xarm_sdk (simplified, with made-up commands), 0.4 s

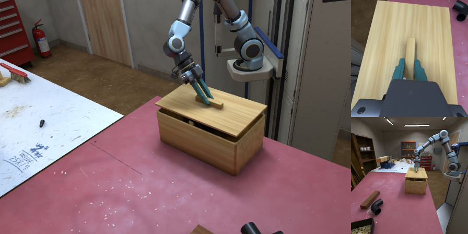R 552 -393 217, 44 45 -78, 71 -71 -1, 20. Camera 1618 -561 896, -82 3 -57, 9 99 -8
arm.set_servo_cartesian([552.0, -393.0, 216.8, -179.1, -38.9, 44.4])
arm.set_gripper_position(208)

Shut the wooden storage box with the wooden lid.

arm.set_servo_cartesian([552.4, -394.1, 193.4, -179.2, -39.0, 44.4])
arm.set_gripper_position(0)
